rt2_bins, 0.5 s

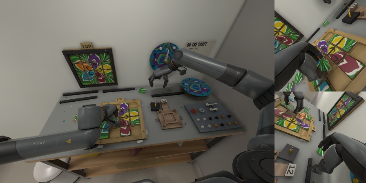R 595 -252 125, 0 0 -100, 40 92 0, 60, tips 17 8 124, 27 84 125, 6 84 125, -13 40 66. L 445 47 59, 0 0 -100, -94 33 0, 44, tips 17 -14 124, 26 -74 125, 6 -74 125, -13 -42 57. Base. Camera 131 -17 547, 71 -15 -69, -21 -98 0

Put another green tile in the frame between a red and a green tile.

0 128 128 128 128 128 128 95 128 128 128 128 128 128 128 128 128 128 128 128 92 130 124 128 127 171 177 128 128 128 128 128 128 128 128 128 128 128 128 128 128 128
